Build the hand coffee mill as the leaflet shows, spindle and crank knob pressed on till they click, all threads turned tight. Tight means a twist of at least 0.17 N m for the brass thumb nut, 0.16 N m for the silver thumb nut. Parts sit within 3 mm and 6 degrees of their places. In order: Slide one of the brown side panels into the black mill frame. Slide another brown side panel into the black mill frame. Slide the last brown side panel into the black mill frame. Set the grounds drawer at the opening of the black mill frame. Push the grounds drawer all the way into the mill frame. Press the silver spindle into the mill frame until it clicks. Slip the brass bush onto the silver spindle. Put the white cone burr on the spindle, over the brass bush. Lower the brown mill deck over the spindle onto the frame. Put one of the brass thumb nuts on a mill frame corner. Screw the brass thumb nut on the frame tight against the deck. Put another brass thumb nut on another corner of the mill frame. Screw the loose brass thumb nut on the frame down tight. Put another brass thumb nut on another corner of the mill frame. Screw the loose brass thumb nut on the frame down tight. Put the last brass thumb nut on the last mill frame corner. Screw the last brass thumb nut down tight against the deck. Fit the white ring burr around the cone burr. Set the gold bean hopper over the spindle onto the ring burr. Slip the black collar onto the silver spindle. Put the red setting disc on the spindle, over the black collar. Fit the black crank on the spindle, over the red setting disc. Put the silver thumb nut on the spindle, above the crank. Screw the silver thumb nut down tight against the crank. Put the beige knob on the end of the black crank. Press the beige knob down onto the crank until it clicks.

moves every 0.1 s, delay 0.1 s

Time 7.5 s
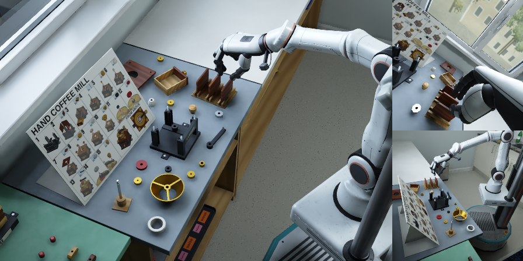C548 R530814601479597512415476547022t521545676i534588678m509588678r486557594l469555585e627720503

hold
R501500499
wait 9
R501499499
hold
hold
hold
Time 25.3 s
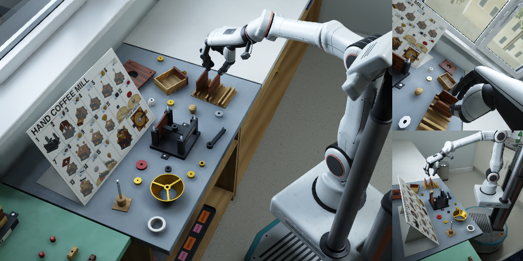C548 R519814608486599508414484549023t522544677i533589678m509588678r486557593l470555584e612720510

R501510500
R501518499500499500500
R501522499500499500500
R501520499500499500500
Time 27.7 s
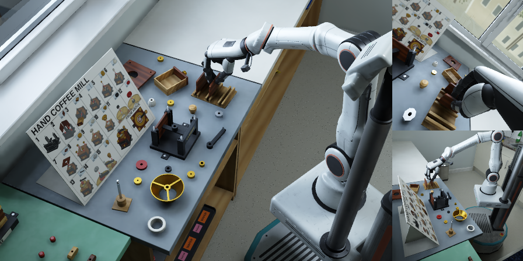C548 R519827608486599507413485547002t521555677i534578678m509579677r486557587l470557578e609721515

Rr499501496l500501497
R502496499
R503491498r499501496l500501497
R504485496
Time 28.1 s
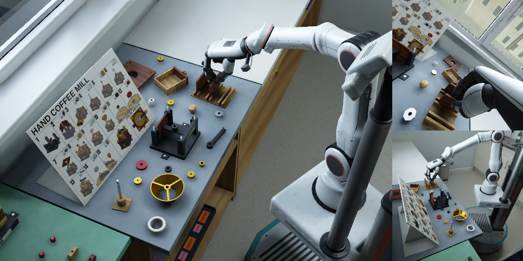C548 R520826607486599507413484547002t521555677i534578678m509579677r486558583l469558575e609720514

R502481494501502501500l500501497
R498478489501505502500r500502498
R494476484501508502500
R492476482501510502500
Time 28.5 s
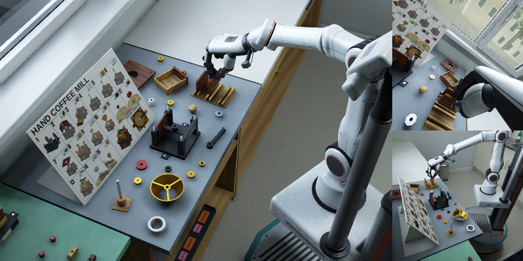C548 R519817603485598510417482553002t521555677i534578678m509579677r486560580l469559572e614720506

R491477483502509502500
R492480485502508502500
R493482486501507502500
R493482486501507502500
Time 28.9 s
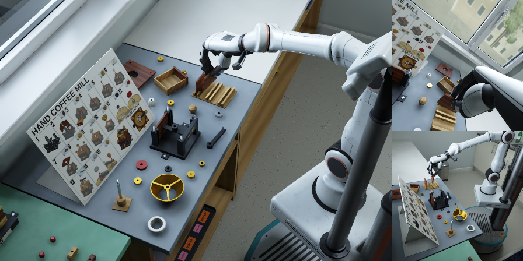C548 R515808596483597515425478562002t521555677i534578678m509579677r486560580l469559572e621720499

R493483487501507501500
R493485487501507501500
R493486487501508502500
R493486487501508502500
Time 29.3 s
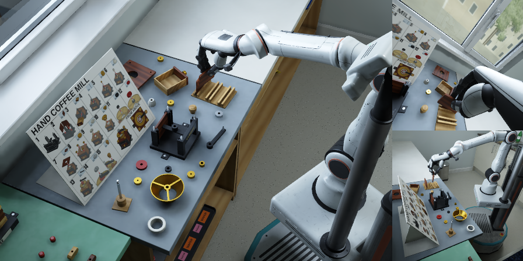C548 R512801591482597518433474570002t521555677i534578678m509579677r486560580l469559572e626720495

R493487487501507501500
R492488485502508501500
R490489482503510502500
R488490480503511502500
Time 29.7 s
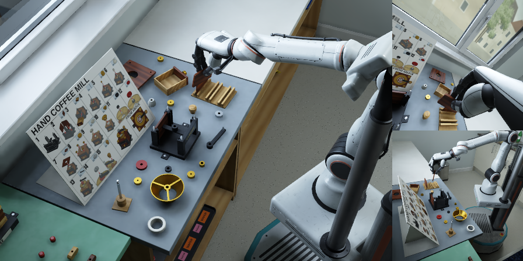C548 R508796584483596524444471577002t521555677i534578678m509579677r486560580l469559572e629721496

R486492477503513502500
R484497473504515502500
R481502470505517502500
R480507469505518502500
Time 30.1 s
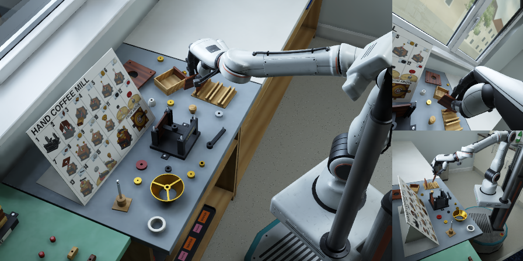C548 R501794573486593534464463586002t521555677i534578678m509579677r486560580l469559572e624720501

R480509468504518501500
R480510468504518500500
R480510469505517500500
R480510469505517500500t503514496r499501499
